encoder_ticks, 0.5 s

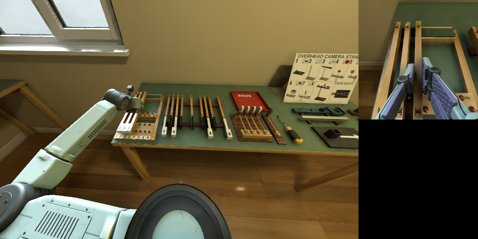R joints -87 86 84 112 110 55 -26, 796 224 58, 72 -5 -69, -7 -100 0, 14. Torso joints 568. Camera 236 -2 518, 69 -1 -73, -2 -100 0
1061,3026,3004,3327,3304,2670,1749,14,568

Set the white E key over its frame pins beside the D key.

1061,3024,3006,3327,3307,2668,1748,24,568
